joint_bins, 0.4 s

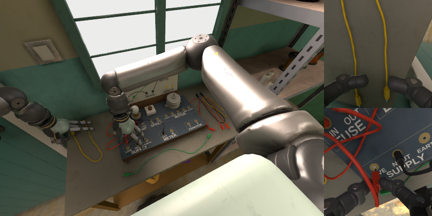R joints 96 14 -106 99 -70 13 -65, 447 6 101, -16 9 -98, -50 -87 0, 5, tips 0 -15 144, 23 77 145, 0 8 145, -23 78 145. L joints 100 40 -119 89 -61 9 58, 592 254 78, 6 -11 -99, -16 98 -11, 23, tips 0 21 129, 23 -102 129, 0 -19 131, -23 -101 131. Torso joints 759. Base. Head -24 49. Camera 127 -30 662, 60 -27 -76, -41 -91 0

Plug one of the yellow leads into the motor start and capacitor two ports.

128 128 128 128 128 128 128 0 128 128 128 128 128 128 128 128 128 128 128 128 111 102 126 69 133 134 123 45 128 128 128 128 128 128 128 128 128 128 128 128 128 128 128 128 128 128
